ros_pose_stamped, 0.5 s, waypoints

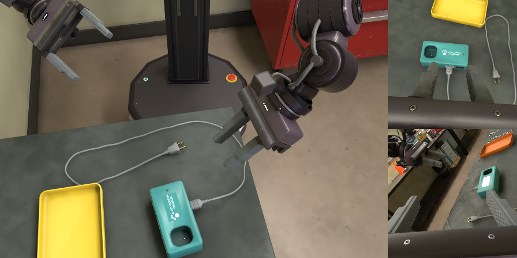R 540 -184 227, 69 71 -16, 54 -65 -54, 94. L 741 68 204, 21 -66 -72, -95 -31 0, 40. Camera 1090 9 786, -56 1 -83, 1 100 0
right_pose: {position: {x: 0.5404, y: -0.1837, z: 0.2274}, orientation: {x: -0.757, y: -0.083, z: -0.500, w: 0.412}}
right_gripper: {position: 0.0940}
left_pose: {position: {x: 0.7407, y: 0.0680, z: 0.2045}, orientation: {x: 0.750, y: -0.547, z: 0.301, w: 0.219}}
left_gripper: {position: 0.0402}

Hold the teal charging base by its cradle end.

right_pose: {position: {x: 0.7010, y: -0.0811, z: 0.2118}, orientation: {x: -0.878, y: -0.120, z: -0.423, w: 0.187}}
left_pose: {position: {x: 0.7413, y: 0.0685, z: 0.2041}, orientation: {x: 0.750, y: -0.547, z: 0.301, w: 0.219}}
